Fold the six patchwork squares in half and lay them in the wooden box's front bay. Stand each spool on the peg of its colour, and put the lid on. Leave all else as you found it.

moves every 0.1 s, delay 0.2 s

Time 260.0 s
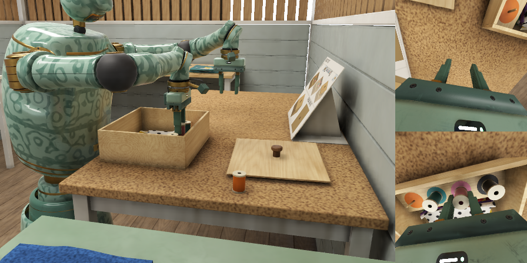C517 R486585520500600501475501403031e454529456 L530566582500600500403500525046e489531639

R499505500
R499504500
R500503500
R499499500
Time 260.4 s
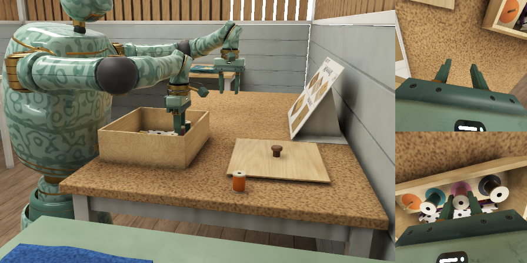C517 R486587520500600501475501403031e454531456 L530566582500600500403500525046e489531639

hold
R500499500500500500505
hold
hold
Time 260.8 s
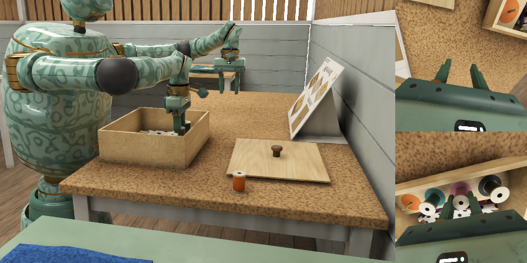C517 R486588520500600501475501403031e454531456 L530566582500600500403500525046e489531639

hold
R499500500500500500510
R500500500499500500507
R500500500499500500503
R500499500
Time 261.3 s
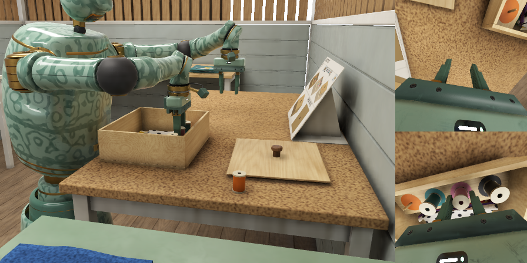C517 R486588520500600500475500403041e454531456 L530566582500600500403500525046e489531639

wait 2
R499499500
R499497500
R499495500
R499492500
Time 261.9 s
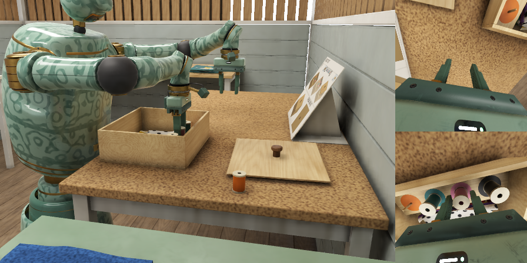C517 R486588520500600500475500403042e454530456 L530566582500600500403500525046e489531639

R499488500
R500478500
R500469499
R504469493
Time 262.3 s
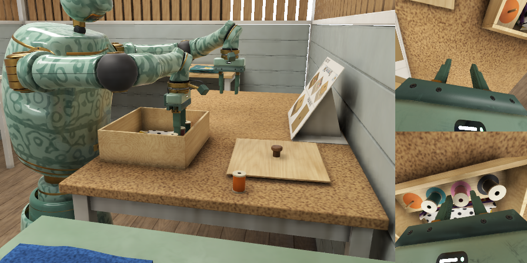C517 R486585520500600500475500403042e454528456 L530566582500600500403500525046e489531639

R508474486500500500503
R513485478
R517494472
R518500469
